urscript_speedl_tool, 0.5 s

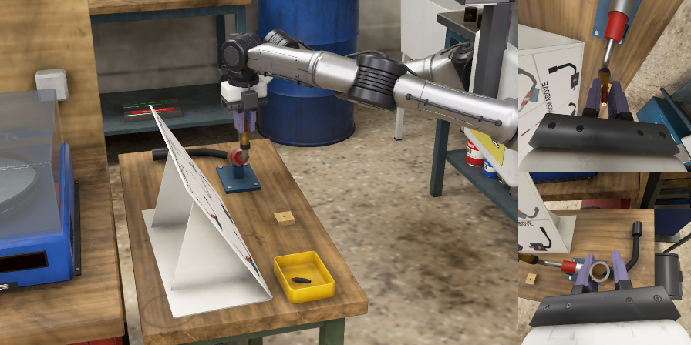R -79 628 1722, -74 56 -37, -45 0 89, 24. L -42 637 1528, 0 100 0, 94 0 35, 15. Base. Camera 829, -1 45 90, 100 1 0

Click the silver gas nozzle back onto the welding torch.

speedl(in_tool([0.000, 0.000, 0.000, 0.00, 0.00, 0.00]), a=5) # right
rq_move(255) # right
speedl(in_tool([-0.001, -0.001, -0.001, 0.00, 0.00, 0.00]), a=5) # left
rq_move(254) # left
set_base([0.000, 0.000, 0.000])
